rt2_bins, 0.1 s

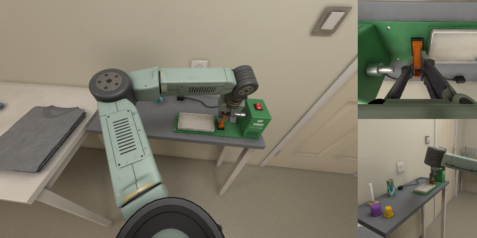R 657 -271 68, 33 -8 -94, 25 97 0, 11. Base. Head -8 46. Camera 236 -11 523, 69 -10 -72, -14 -99 0

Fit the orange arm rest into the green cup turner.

0 128 128 126 128 127 128 254 128 128 128 128 128
